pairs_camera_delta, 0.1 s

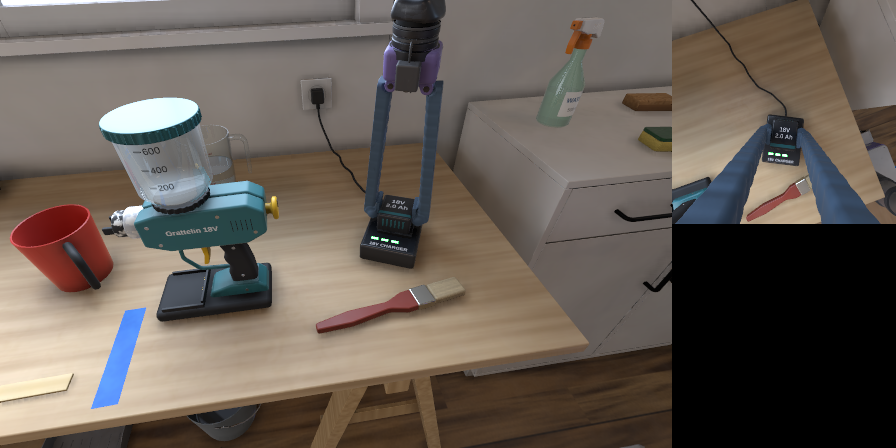R 124 -33 696, 5 71 70, 95 18 -24, 65. Camera 500, -2 -77 -64

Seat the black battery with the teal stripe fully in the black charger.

position x=+0 y=-2 z=-3 rotation rx=-0.1 ry=+0.0 rz=-0.1 grip=-9
